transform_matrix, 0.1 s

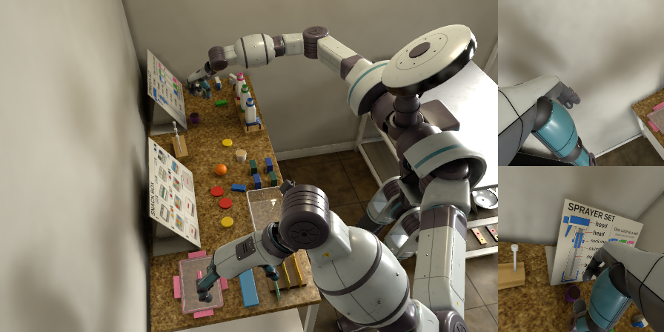R 643 -779 204, 0 7 -100, 78 -63 -4, 22, tips 24 28 133, 25 88 135, 9 54 93. L 664 446 633, 0 0 -100, -100 0 0, 119, tips 21 14 152, 30 -130 154, 6 -130 154. Base. Camera 707 831 1398, -12 -67 -73, -98 21 -3
right matrix: 0.628 0.778 0.004 0.643 0.776 -0.627 0.069 -0.779 0.056 -0.041 -0.998 0.204; gripper: 0.022; thumb: 0.024 0.028 0.133; index: 0.025 0.088 0.135; middle: 0.009 0.054 0.093
left matrix: -0.001 -1.000 -0.002 0.664 -1.000 0.001 0.002 0.446 -0.002 0.002 -1.000 0.633; gripper: 0.119; thumb: 0.021 0.014 0.152; index: 0.030 -0.130 0.154; middle: 0.006 -0.130 0.154
base: 0.000 0.000 0.000

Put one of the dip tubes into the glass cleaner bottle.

right matrix: 0.636 0.771 0.003 0.694 0.771 -0.636 0.034 -0.738 0.029 -0.020 -0.999 0.204
left matrix: -0.001 -1.000 -0.002 0.664 -1.000 0.001 0.001 0.446 -0.001 0.002 -1.000 0.633
